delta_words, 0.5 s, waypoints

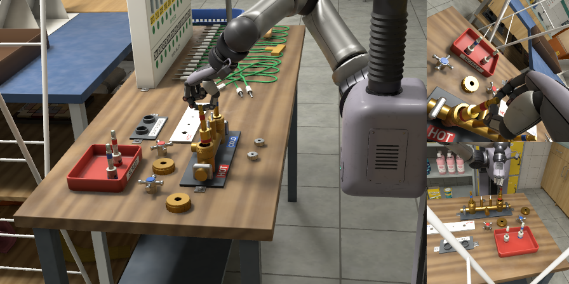R -58 539 1249, 0 100 0, -90 0 43, 0, tips 15 29 90, 16 46 92, 6 38 53, -8 36 46. Base. Camera 1495, -3 44 90, 100 6 0

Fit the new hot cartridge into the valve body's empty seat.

R left 3 down 4 tipaway 0 close 1t501510494i502490493m500500500r500500500 B500500500
